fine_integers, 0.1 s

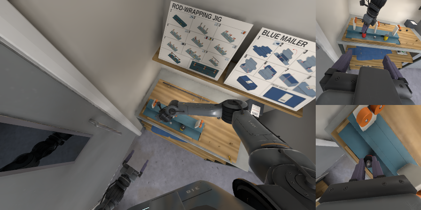R 439 -107 91, 28 8 -96, 27 -96 0, 23. L 201 104 201, 60 -68 -42, -75 -66 0, 94. Base. Camera 213 -17 957, 34 -11 -93, -31 -95 0
43888,-10745,9080,-30421,-4179,-4561,2327,20077,10375,20070,21200,-9659,13530,9400,0,0,0

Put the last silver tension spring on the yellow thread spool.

43888,-10745,9680,-30417,-4176,-4565,3027,20077,10376,20072,21200,-9658,13530,9400,6,5,2
